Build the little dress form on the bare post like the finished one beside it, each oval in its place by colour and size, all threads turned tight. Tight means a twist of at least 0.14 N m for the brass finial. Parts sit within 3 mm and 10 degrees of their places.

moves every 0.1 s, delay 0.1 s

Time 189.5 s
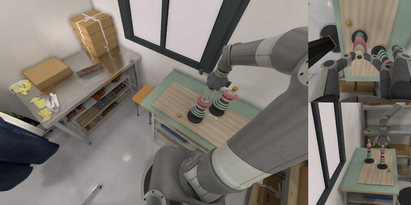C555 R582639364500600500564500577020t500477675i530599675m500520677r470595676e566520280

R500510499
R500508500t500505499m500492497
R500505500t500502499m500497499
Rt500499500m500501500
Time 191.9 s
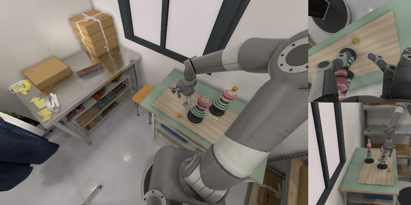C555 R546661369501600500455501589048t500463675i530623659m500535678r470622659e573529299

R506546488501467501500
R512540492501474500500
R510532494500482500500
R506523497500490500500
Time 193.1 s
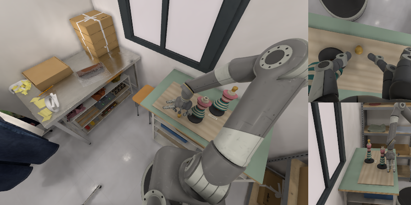C555 R549691363500600500413500549048t500463675i530622659m500535678r470622659e582542313

R501524500t500503500i500502498m500497500r500503497
R500518500t500511500m500489500
R500510500t500511500
R500504499t500511500m500489500r500503497
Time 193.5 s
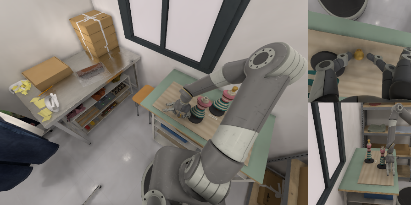C555 R549700363500600500413500549037t500468676i530622660m500529678r470622660e582548320

R500501500t500501500m500498500r500503498
R500500500t500502499i500500499m500496498r500500499
Rt500504498i500496503m500491496r500495504
Ri500493506r500492506
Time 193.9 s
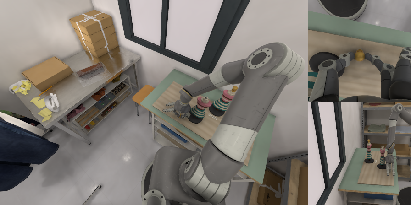C555 R549701363500600500413500549028t500473676i530619662m500524677r470621660e582549321

Rt500507498i500494505m500490497r500492506
R500499500i500495503m500491498r500492506
R500494500i500496503r500492505
R500486500i500498501r500492505
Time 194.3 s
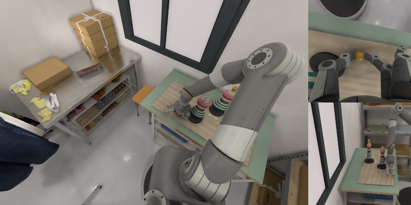C555 R549701363500600500413500549026t500473675i530609670m500523677r470612667e582549320

R499474500t500507498i500501499r500492505
R499462500m500490497r500492505
R499450501500501500500i500497502r500492505
R499443501i500495503r500493503e498473463
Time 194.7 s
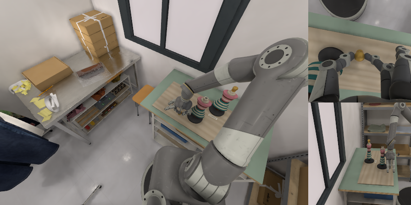C555 R549687363500600501413500549026t500473675i530608670m500523677r470602673e582542313

R500440501499501500500e496474461
R503439502e492476461
R508439504499501500500i500498501r500498501
R514441506
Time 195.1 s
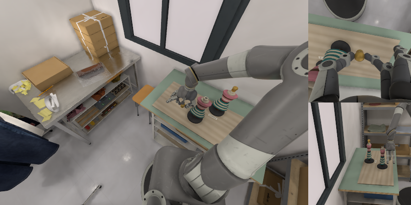C555 R550661364500600501413500550026t500474675i530603673m500523677r470596675e579529295

R522444509
R530449510i500498501
R540459506
R547469500499499500500e505498483
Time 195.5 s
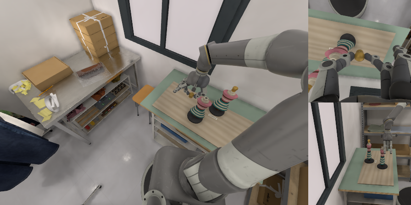C555 R561637367500600501414500550026t500474675i530602674m500523677r470595676e574522281

R545483494
R539495489500499500500i500498501
R526502490
R515504493
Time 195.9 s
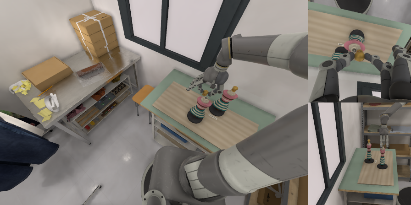C555 R580631364499600501413499549026t500474675i530600675m500523677r470595676e575521274

R507503497
hold
hold
hold
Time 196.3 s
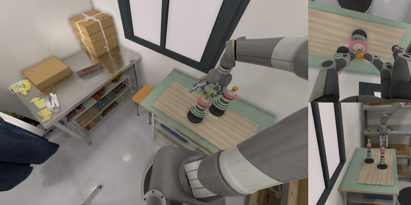C555 R582632363500600500413500549026t500474675i530599675m500523677r470595676e576521273

R502502500
R503505500
R502506500
R501505500
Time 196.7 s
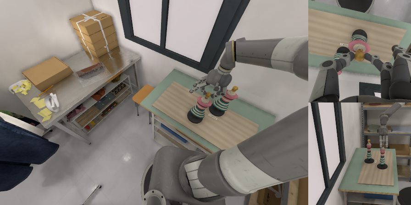C555 R582634363500600500413500549026t500474675i530599675m500523677r470595676e577522274

R500504500
R500504500
R500503500
R500502500
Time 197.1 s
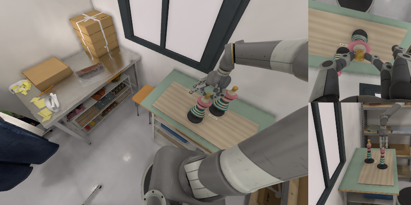C555 R582636363500600500413500549026t500474675i530599675m500523677r470595676e578522274

hold
R500500500
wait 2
R500500500500515500500
R500500500500531500500
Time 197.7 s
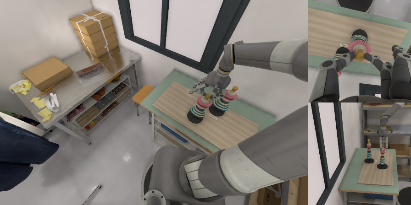C555 R582636363500600500414500552026t500474675i530599675m500523677r470595676e577522275

R500499500500542500500
R500499500500548500500
R499499500500550500500e490497502
R499500500500550501500
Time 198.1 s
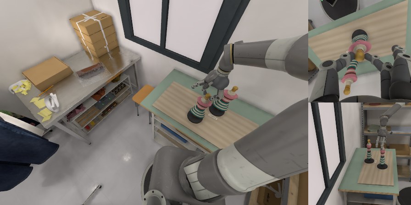C555 R582636363500600500456500590026t500474675i530599675m500523677r470595676e572521276

R499500499501550501500
R499499500500550500500
R499499500500550500500
R499500500500549500500
